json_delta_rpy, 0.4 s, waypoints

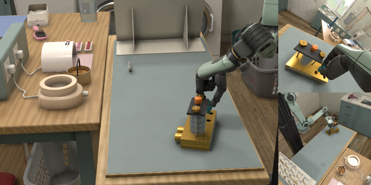R 461 244 119, 3 -4 -100, 76 -65 4, 0, tips 19 42 148, 23 67 150, 8 54 76, -14 52 67. Base. Camera 1059 1447 808, -26 -86 -44, -95 31 -3

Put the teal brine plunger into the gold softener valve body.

{"arm": {"position": {"x": 0.3, "y": 0.8, "z": -21.3}, "rotation": {"roll": 0.4, "pitch": 0.2, "yaw": 0.3}, "thumb": {"thumb_x": 4.9, "thumb_y": 17.0, "thumb_z": -5.0}, "index": {"index_x": 2.2, "index_y": -17.0, "index_z": -6.5}, "middle": {"middle_x": 0.0, "middle_y": -0.4, "middle_z": 0.2}, "ring": {"ring_x": 0.0, "ring_y": -0.8, "ring_z": 0.5}}, "base": {"forward": 0.8, "left": 0.0, "turn_left": 0.0}}
